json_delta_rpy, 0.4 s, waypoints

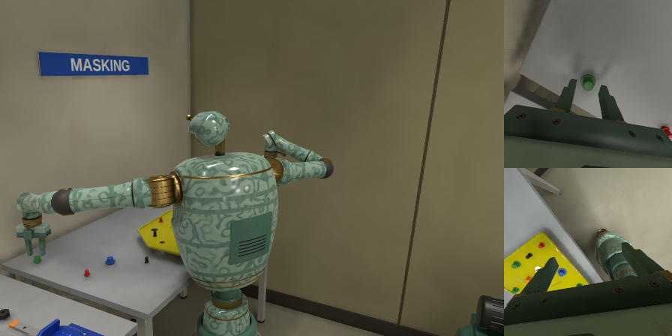R 284 -428 242, -1 -1 -100, -98 -18 1, 110. L 491 589 44, -1 0 -100, -58 -81 1, 39. Base. Camera -1124 742 794, 77 -58 -26, -59 -80 3

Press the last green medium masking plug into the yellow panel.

{"right": {"position": {"x": -0.2, "y": -0.2, "z": 0.0}, "rotation": {"roll": 0.1, "pitch": 0.0, "yaw": 0.1}}, "left": {"position": {"x": -0.7, "y": -0.2, "z": -16.2}, "rotation": {"roll": 0.1, "pitch": -0.1, "yaw": 0.0}}}
